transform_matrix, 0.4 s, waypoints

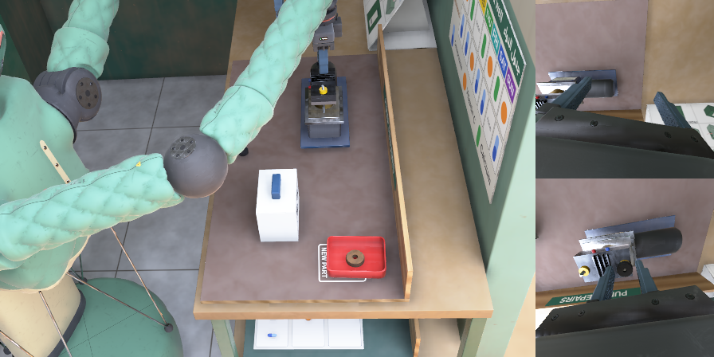R 665 460 189, 0 0 -100, -34 94 0, 37. L 533 619 237, 0 0 -100, 0 100 0, 110. Camera 1005 -724 1125, -27 62 -73, 95 31 -9
right matrix: -0.942 -0.336 -0.002 0.665 -0.336 0.942 0.000 0.460 0.002 0.001 -1.000 0.189; gripper: 0.037
left matrix: -1.000 -0.001 -0.002 0.533 -0.001 1.000 -0.002 0.619 0.002 -0.002 -1.000 0.237; gripper: 0.110

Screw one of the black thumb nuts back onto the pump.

right matrix: -0.405 -0.914 -0.003 0.665 -0.914 0.405 -0.002 0.460 0.004 0.002 -1.000 0.190
left matrix: -1.000 -0.001 -0.001 0.533 -0.001 1.000 -0.001 0.619 0.001 -0.001 -1.000 0.237
